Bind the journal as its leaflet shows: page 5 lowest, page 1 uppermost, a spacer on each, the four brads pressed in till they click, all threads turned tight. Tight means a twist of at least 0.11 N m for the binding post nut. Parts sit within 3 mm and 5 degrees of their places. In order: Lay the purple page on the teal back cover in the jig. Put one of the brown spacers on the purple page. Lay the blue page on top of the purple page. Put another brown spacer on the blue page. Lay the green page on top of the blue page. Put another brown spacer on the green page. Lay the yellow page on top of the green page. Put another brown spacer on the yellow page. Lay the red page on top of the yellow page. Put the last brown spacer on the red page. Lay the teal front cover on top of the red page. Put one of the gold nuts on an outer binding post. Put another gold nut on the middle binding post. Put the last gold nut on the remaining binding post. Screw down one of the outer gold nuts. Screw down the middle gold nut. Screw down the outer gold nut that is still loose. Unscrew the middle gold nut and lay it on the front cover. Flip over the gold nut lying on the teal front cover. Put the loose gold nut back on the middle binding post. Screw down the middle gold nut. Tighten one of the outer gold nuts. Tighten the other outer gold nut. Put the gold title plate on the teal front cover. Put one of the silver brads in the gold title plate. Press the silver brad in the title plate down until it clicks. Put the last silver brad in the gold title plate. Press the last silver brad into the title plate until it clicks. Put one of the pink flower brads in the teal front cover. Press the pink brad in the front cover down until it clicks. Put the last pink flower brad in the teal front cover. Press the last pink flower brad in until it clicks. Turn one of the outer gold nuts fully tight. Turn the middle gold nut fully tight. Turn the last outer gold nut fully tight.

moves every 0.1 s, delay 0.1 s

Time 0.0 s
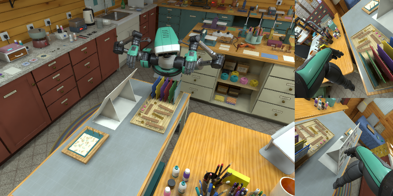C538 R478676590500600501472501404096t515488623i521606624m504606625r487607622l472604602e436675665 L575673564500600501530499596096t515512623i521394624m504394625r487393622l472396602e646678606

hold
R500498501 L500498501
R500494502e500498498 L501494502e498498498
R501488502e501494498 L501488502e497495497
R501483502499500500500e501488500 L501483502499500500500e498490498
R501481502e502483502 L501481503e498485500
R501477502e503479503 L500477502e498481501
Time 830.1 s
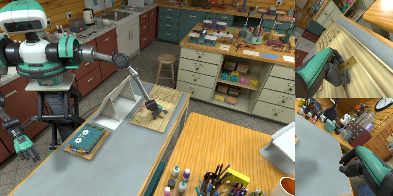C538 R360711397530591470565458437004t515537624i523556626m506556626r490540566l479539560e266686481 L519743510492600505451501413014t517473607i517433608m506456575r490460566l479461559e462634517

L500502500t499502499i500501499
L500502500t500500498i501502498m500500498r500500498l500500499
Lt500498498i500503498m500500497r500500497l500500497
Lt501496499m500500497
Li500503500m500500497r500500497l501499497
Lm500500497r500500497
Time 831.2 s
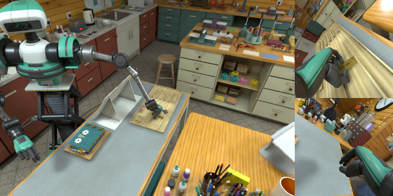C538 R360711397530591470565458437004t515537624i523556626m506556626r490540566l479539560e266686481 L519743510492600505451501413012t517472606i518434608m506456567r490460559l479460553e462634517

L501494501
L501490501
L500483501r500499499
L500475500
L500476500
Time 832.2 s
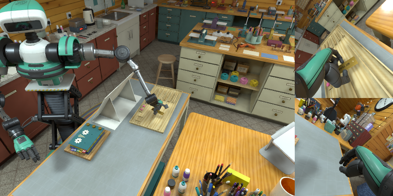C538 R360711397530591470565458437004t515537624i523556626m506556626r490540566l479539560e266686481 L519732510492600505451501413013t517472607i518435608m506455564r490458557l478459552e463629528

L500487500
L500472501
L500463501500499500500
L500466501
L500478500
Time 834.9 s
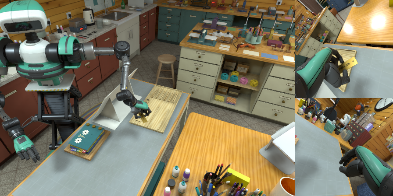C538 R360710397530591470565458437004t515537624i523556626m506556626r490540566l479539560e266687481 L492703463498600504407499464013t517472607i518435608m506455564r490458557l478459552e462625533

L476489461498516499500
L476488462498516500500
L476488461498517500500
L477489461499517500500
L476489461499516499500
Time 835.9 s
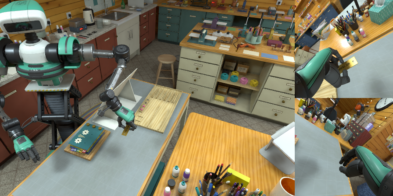C538 R360711397530591470565458436004t515537624i523556626m506556626r490540566l479539560e266687481 L473693431500600501409500540013t517472607i518435608m506455564r490458557l478459552e463626522

L501501503500549500500t501498499
L500502501500546501500
L501502501500530500500
L501501500499513500500
hold
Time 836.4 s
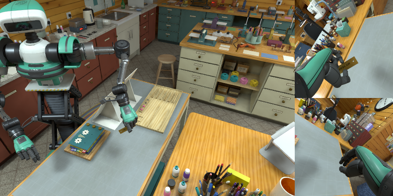C538 R360711397530591470565458437004t515537624i523556626m506556626r490540566l479539560e266687481 L473693431501600500455500589013t518473607i518435608m506455564r490458557l478459552e462624535

hold
hold
L500502501501515501500
L500502501501531501500
L501501501501540500500
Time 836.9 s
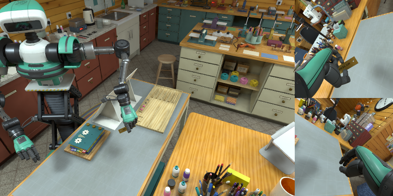C538 R360711397530591470565458437004t515537624i523556626m506556626r490540566l479539560e266687481 L473693432500600501467499594013t518473607i518435608m506455564r490458557l478459552e462624536

L501501500500541500500
L500501500500542500500
L499501500500545501500
L499501500500547501500
L499501499500549501500
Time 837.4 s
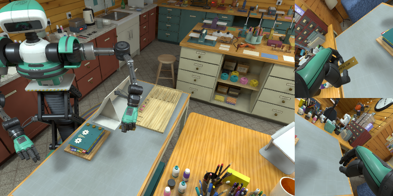C538 R360710397530591470565458437004t515537624i523556626m506556626r490540566l479539560e266687481 L473693432500600501538499592013t518473607i518435608m506455564r490458557l478459552e462625532

L494502500500546500500
L480508503500536500500
L467514507500526500500
L461516509501521500500
L460516509501520500500
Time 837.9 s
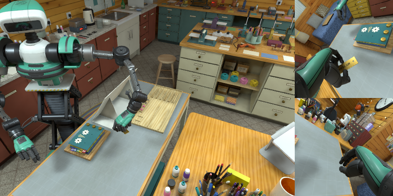C538 R360711397530591470565458436004t515537624i523556626m506556626r490540566l479539560e266687481 L465696433500600499586500552013t518473607i518435608m506455564r490458557l478459552e463627519

L460516508500520500500
L461517507500520500500
L461517507500520500500
L461516508500520500500
L460516508500520500500
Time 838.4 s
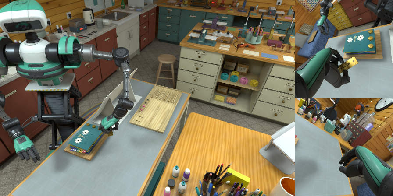C538 R360711397530591470565458437004t515537624i523556626m506556626r490540566l479539560e266687481 L445704437500600500598500519013t518473607i518435608m506455564r490458557l478459552e462628516

L460516508501520500500e498501485
L460517508501520500500e497500483
L461516507500520500500
L461517508500520500500
L461516507500519501500
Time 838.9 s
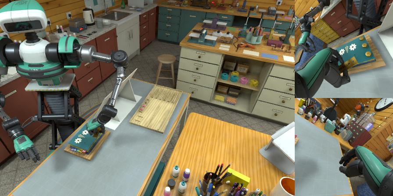C538 R360711397530591470565458436004t515537624i523556626m506556626r490540566l479539560e266686481 L425712441500600500599500484013t518473607i518435608m506455564r490458557l478459552e461629508

L464518507500518501500
L470521506500515500500
L482525504500509500500
L492524502500504500500
L498516501
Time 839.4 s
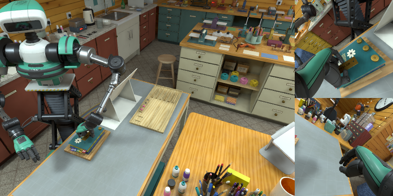C538 R360711397530591470565458437004t515537624i523556626m506556626r490540566l479539560e266686481 L411722444500600500592500461013t518473607i518435608m506455564r490458557l478459552e458633498

L500506500
hold
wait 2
L500501500
L500503500
L500507501
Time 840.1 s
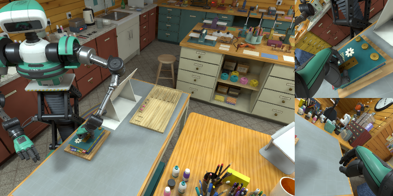C538 R360711397530591470565458437004t515537624i523556626m506556626r490540566l479539560e266686481 L411724444500600500592500460013t518473607i518435608m506455564r490458557l478459552e457635497

L499511501
L499512500
L500509500
L500505500
hold
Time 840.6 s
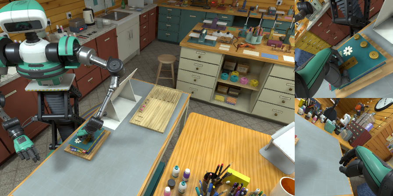C538 R360711397530591470565458437004t515537624i523556626m506556626r490540566l479539560e266686481 L411728444500600500592500460013t518473607i518435608m506455564r490458557l478459552e456636495

hold
L500503500
L500504500
L500504500
hold
Lt499498498
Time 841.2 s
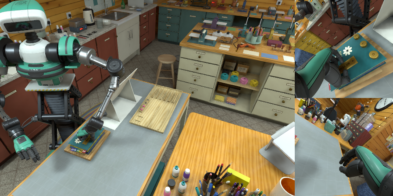C538 R360710397530591470565458437004t515537624i523556626m506556626r490540566l479539560e266686481 L411728444500600500592500460013t519473607i518435607m506455564r490458557l478459552e456636495

hold
hold
L500503500t499499499i500502500
L500502500t500500501i500501500
Lt500501500i500499500
Lt500502500i500498500
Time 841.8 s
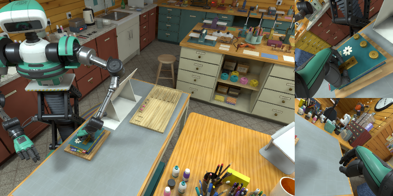C538 R360711397530591470565458437004t515537624i523556626m506556626r490540566l479539560e266686481 L411728444500600500592500460013t518473607i518435607m506455564r490458557l478459552e456637495

Lt500503500i500497500
Lt500504500i500496500
Lt499505500i499494500
Lt499505500i499495501
Li499496501
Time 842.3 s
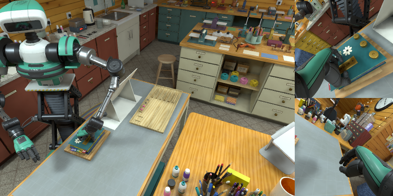C538 R360710397530591470565458437004t515537624i523556626m506556626r490540566l479539560e266686481 L411729444500600500592500460021t518478606i518430606m506455564r490458557l478459552e456637495

R500491500 L500501500t499504500i499494501m500501504r500501503l500501502
R500472500 L500500500t499501500m500500506r500503503l500500503
R500456500 Lt499500500i498494502m500500506r500501506l500500503
R500451500 Lm500500505l500500503
R500451499 L500495500t500499500m500501504e502493501
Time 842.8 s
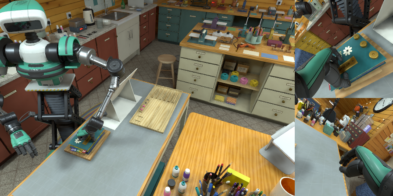C538 R360698397530591470565458437004t515537624i523556626m506556626r490540566l479539560e265685479 L411728444500600500592500460026t516481606i516424607m506456570r490460562l478459555e456636495

R500451500 L500483500r500500502l500500502
R500451500 L509476498500497500500i500501500r500500502
R500450500 L525478495500490500500i501503499m500500501l500500501
R501461500 L540486492500484500500i501503499l501502502
R501480500 L548495490500481500500i500502500
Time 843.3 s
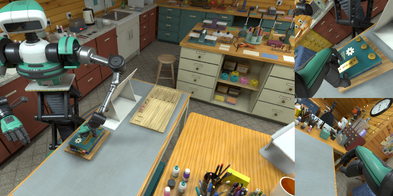C538 R360676397530591470565458437004t515537624i523556626m506556626r490540566l479539560e267679471 L415720443500600500594500465025t517480606i516424608m506457574r490460566l478459558e458633499

L550500489500480501500l500501501
L550502489501479500500i500501500
L550501490500479500500
R499501500 L549501490500479499500l501500500
L539501493500484499500
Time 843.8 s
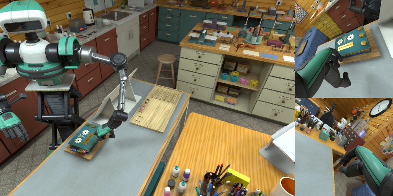C538 R360671397530591470565458437004t515537624i523556626m506556626r490540566l479539560e268678469 L439719438499600500600501500024t517480606i516426608m506457574r490460566l478461559e460632506

L520501496500491499500
R500501500
hold
L500501500
hold
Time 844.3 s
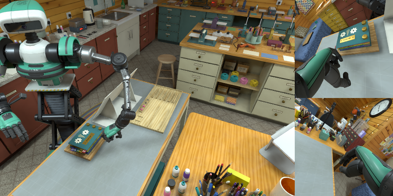C538 R360671397530591470565458437004t515537624i523556626m506556626r490540566l479539560e268678469 L449719436500600501599500515024t517480606i517426608m506457574r490460566l479461559e460632507

hold
hold
R499501501
R499500502
hold
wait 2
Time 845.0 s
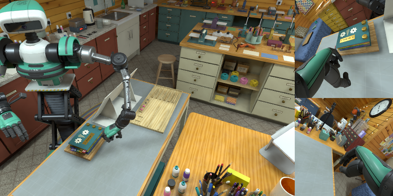C538 R360670398530591470565458437004t515537624i523556626m506556626r490540566l479539560e267678469 L449719436500600500599500515024t517480606i517426608m506457574r490460566l479461559e460632507

B498501503
B491505515
B480510533
B469515551
L503500506499500501500 B462518561
B461519564
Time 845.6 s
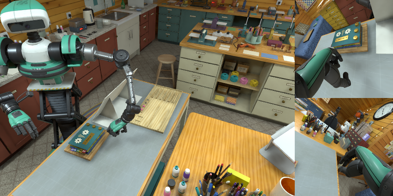C538 R372671405533591474570458442004t515537624i523556626m506556626r490540566l479539560e275678470 L458719451501600501597499522024t517480606i517426608m506457574r490460566l479461559e464632523

B465517557
B475512543
R496503494 B487506523
B495504513
B494509517
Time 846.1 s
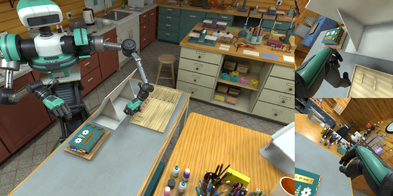C538 R399670433536591478579458455004t515537624i523556626m506556626r490540566l479539560e291678477 L476719491500600500592501539024t517480606i517426608m506457574r490460566l479461559e469632562

B488519532
B481527546
B477532555
B476532557
B479529552
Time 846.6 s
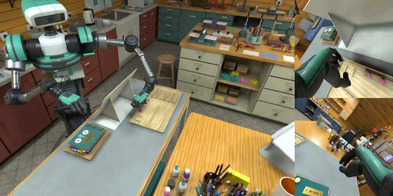C538 R419670447539591483583458464004t515537624i523556626m506556626r490540566l479539560e307678480 L489719515500600501587500549024t517480606i517426608m506457574r490460566l479461559e473632585

B483523542
L497500495 B489515528
B496507513
hold
hold
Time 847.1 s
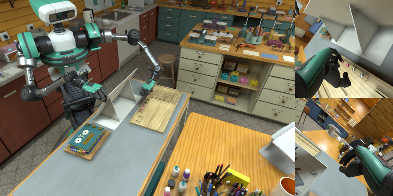C538 R439670469540591488587458475004t515537624i523556626m506556626r490540566l479539560e324678487 L499719545500600500580500560024t517480606i517426608m506457574r490460566l479461559e475632612

hold
hold
hold
hold
Lt500502505i500496507m500500505
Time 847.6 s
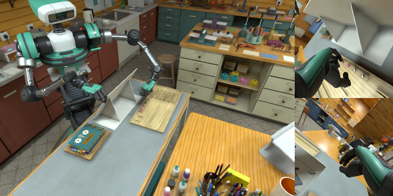C538 R439670468541591488587458475004t515537624i523556626m506556626r490540566l479539560e323678487 L499719544500600500580500560024t517480606i517426608m506457574r490460566l479461559e475632612

Lt501510513i501485515m499495524
Lt502522517i503475516m499470544
Lt499528511i504477509m499446542
Li506485501m500446524
Lt497510499i505494499m502466506
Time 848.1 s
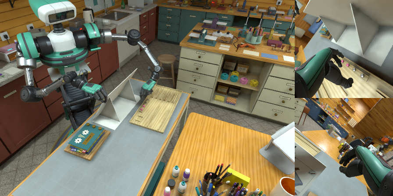C538 R439670468541591488587458475004t515537624i523556626m506556626r490540566l479539560e323678487 L499719544500600500580500560072t518502624i519400625m504429619r490460566l479461559e475632612

Lt499504499m501485500
Lm501495500
hold
L500504501t500497501i500506501m500504500
L502517503t500491501i500511501m500509500
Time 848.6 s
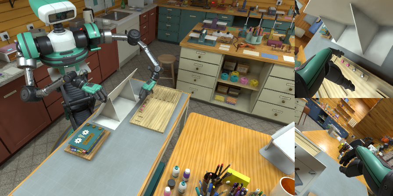C538 R439670468541591488587458475004t515537624i523556626m506556626r490540566l479539560e323678487 L499719544500600500580500560096t515512623i524394624m506394626r490460566l479461559e475632612

L504527505t500489502i500513501m500511500
L503522504t500488500i500512500m500512500
L502509502t500489500i500511500m500512500
Lt500490500i500510500m500512500
Lt500489500i500511500m500512500
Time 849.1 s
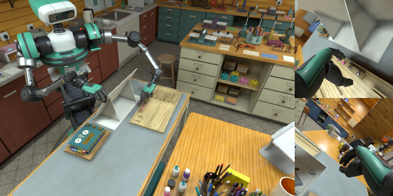C538 R439670468540591488587458475004t515537624i523556626m506556626r490540566l479539560e323678487 L500726546499600500580500560071t515497625i524413626m506410626r490460566l479461559e476635609

Lt500489500i500511500m500512500
Lt500490500i500512500m500512500
Lt500490500i500506500m500511500
L500501499t500490500i500506500m500506500
L500501499t500500499i500503499m500501499
